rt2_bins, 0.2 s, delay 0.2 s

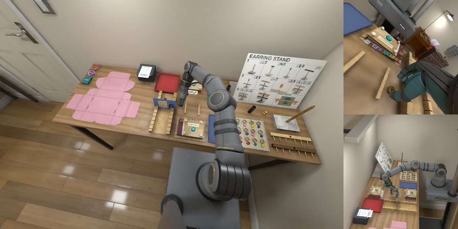R 488 176 48, 0 0 -100, -96 28 0, 36, tips 13 15 104, 18 64 105, 3 64 105. Base. Head 9 60. Camera 7 171 708, 50 8 -86, 16 -99 0

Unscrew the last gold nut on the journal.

0 93 131 133 128 129 107 142 128 128 128 128 128 128 128 128 128 128 128 128 128 128
